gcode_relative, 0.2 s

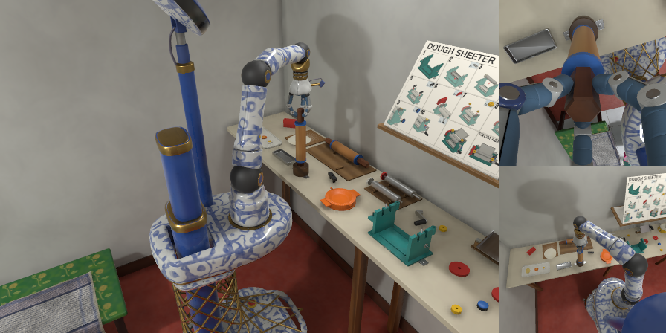R 417 274 295, 0 1 -100, -69 -73 -1, 21, tips 0 -18 146, 16 9 146, -17 10 146. Base. Camera -307 -1069 945, 29 81 -51, 92 -38 -7

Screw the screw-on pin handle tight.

G91 G1 X0.0 Y0.0 Z0.4 A0.0 B0.0 C4.2 S22.1
M100 (thumb) 0.0 -5.0 2.0
M100 (index) 7.1 3.2 3.1
M100 (middle) -6.3 4.1 3.1
